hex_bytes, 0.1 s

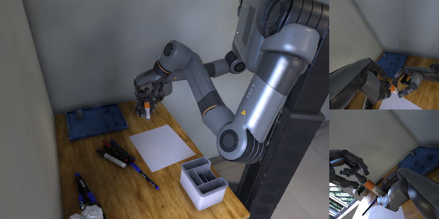R -46 534 770, 16 10 -98, -99 5 -16, 12, tips 18 31 123, 25 59 125, 6 59 124, -14 43 56. L -47 451 754, 3 99 11, 99 -2 -10, 12, tips 17 -26 124, 25 -66 125, 6 -44 74, -13 -40 66. Base. Camera 625, 3 56 83, 100 -5 0

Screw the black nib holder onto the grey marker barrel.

800800800800800800FFF8008008008008008008008008008008008008008008007FF803757EEB8008008007FF811800800800800800800800800800800
